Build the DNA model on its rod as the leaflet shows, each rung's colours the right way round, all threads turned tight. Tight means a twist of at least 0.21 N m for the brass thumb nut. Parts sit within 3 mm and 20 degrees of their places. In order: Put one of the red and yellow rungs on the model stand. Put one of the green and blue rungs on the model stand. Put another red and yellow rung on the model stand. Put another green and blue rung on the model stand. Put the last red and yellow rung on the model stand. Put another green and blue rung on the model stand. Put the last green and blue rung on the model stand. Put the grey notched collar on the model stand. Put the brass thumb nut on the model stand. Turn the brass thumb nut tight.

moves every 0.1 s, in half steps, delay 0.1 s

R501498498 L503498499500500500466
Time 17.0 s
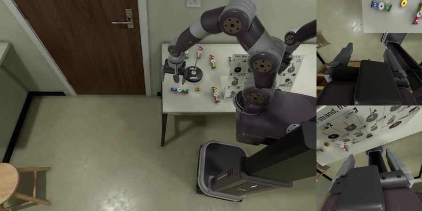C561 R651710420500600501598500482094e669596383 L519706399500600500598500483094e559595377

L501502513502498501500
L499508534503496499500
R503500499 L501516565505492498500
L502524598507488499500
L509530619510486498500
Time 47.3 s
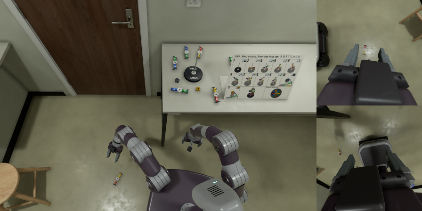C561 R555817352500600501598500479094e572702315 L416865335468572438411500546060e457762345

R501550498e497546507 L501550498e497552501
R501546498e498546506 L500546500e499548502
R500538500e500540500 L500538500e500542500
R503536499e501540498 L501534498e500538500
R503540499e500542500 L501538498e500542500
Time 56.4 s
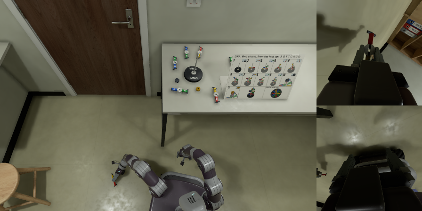C561 R555910352500600501598500479094e573796315 L403962313448549430504420441031e459874331

L498492488526468555500
L500492489526468555500
L501492487526468553500
L500492489526470553500
Re499500502 L500494489526470555500e495516502
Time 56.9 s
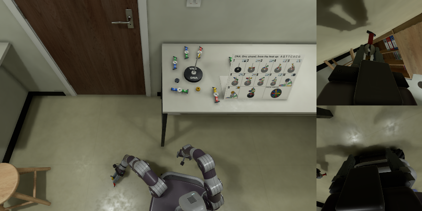C561 R555910352500600501598500479094e573796315 L403960310447539425558451434031e461880329

Re499500504 L500496489524472554500e491516507
L503502488521474549500
L501508492517480539500
Re499500502 L502512494511486526500e497522503
L501512496507492516500e494514504
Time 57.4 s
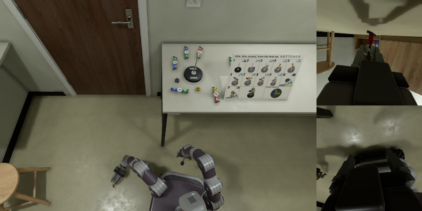C561 R555910352500600501598500479094e572796315 L403961308450532419584494446031e459885330

Re500502500 L501510498503496508500e497510503
L501506498
L500500500502500501500
hold
hold
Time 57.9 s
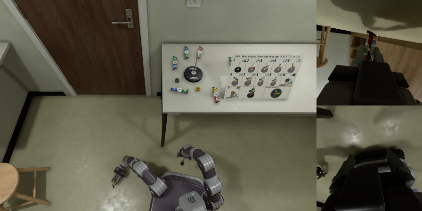C561 R555910352500600501598500479094e572796315 L403963307450531419585500448031e459887330

L500498500
L500502500
L500508500
L500510500
L500508500
L500498500
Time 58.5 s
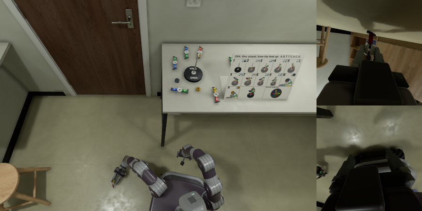C561 R555910352500600501598500479094e572796315 L403964307450530419585500448031e459889330

hold
hold
hold
hold
hold
L502492505500500500539
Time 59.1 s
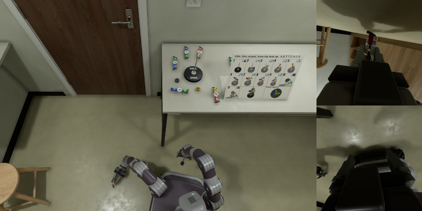C561 R555910352500600501598500479094e572796315 L403964307450531419585500448031e459888330

L506486511
L513476520
L519468529
L520466531
L518470526
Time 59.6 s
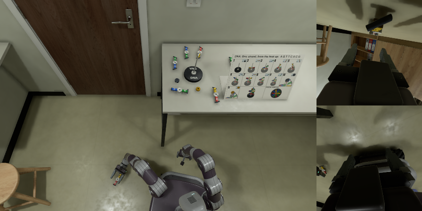C561 R555910352500600501598500479094e572796315 L406959312450531419585500448070e461884333

L511482515
L504492506
hold
hold
hold
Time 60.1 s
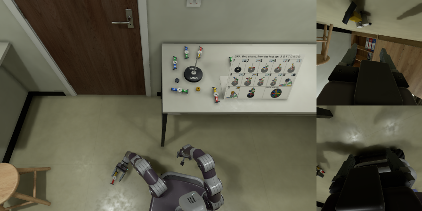C561 R555910352500600501598500479094e572796315 L408956315450531419585500448070e462880335

hold
hold
hold
hold
hold
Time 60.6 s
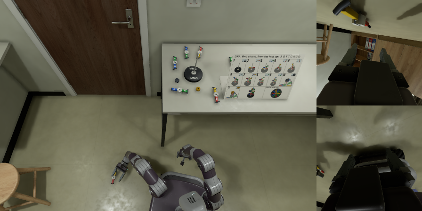C561 R555910352500600501598500479094e572796315 L408956315450531419585500448070e462880335

hold
hold
hold
hold
hold
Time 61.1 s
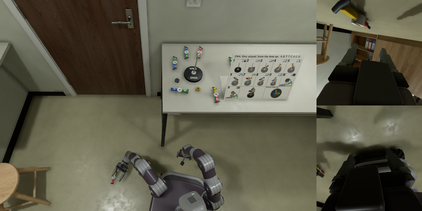C561 R555910352500600501598500479094e572796315 L408956315450531419585500448070e462880335

hold
hold
hold
hold
hold
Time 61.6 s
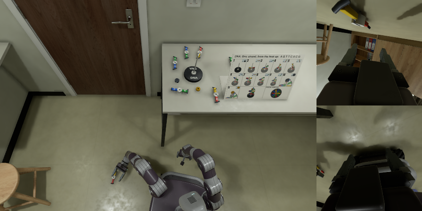C561 R555910352500600501598500479094e572796315 L408956315450531419585500448070e462880335

hold
hold
hold
hold
hold
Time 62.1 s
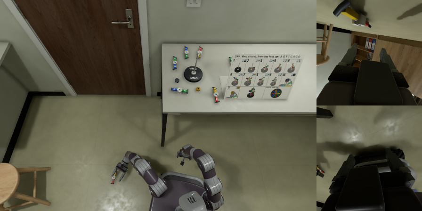C561 R555910352500600501598500479094e572796315 L408956315450531419585500448070e462880335

hold
hold
hold
hold
hold
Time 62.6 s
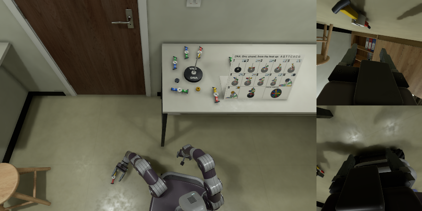C561 R555910352500600501598500479094e572796315 L408956315450531419585500448070e462880335

hold
hold
hold
hold
hold
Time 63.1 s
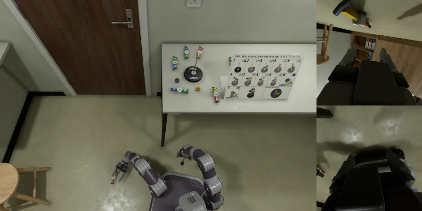C561 R555910352500600501598500479094e572796315 L408956315450531419585500448070e462880335

L484484498499510502475
L463472496498524499500
L441470498497542497500
L428478504497556490500
L435492513498564484500
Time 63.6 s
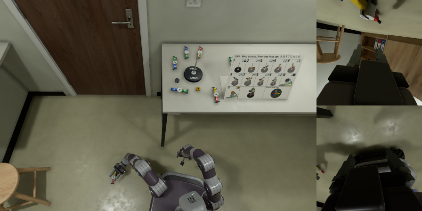C561 R555910352500600500598500479094e572796315 L397951315431532435567496426045e461872330

L453506520501566477500
L472518523501564470500
L488522525500562468500
Re500502500 L501524526499560463500e484454459
Re501500498 L510524523498560463500e472450463
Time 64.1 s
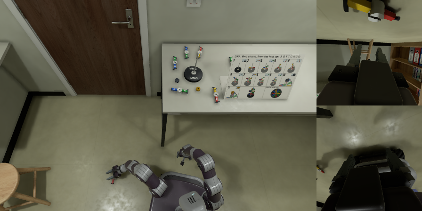C561 R555910352500600500598500479094e572796315 L390955321417550476520486403045e460863321

Re503500499 L516520519494558461500e472454461
Re501500498 L520516514489558461500e470456460
Re501502498 L520512508484558464500e472458461
L519508501480558464500
L517504496475558466500
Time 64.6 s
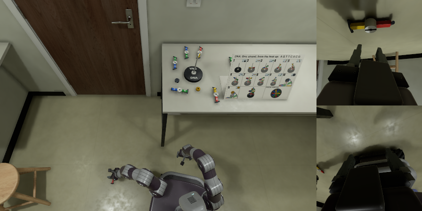C561 R555910352500600501598500479094e573797315 L395960325439578511457478412045e452850310

L515502489471556469500
L512502485468554472500
L508502484468556472500
L506504485468556472500
L506504485472556474500
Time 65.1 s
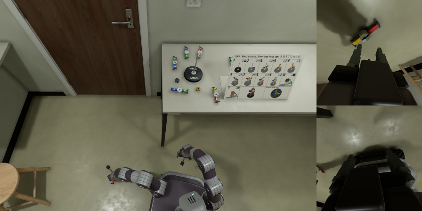C561 R555910352500600501598500479094e573797315 L398962321468594510415476454045e446845306

L505504487474558473500
L506504490479558472500
L506504491484556474500
L507504494487550478500
L506502496492536482500
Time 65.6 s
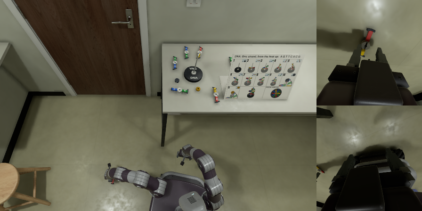C561 R555910352500600501598500479094e573797315 L399964318494600501400494506045e439848307

L505500498496522488500
L503500499500512496500
hold
L500498500500500500500
hold
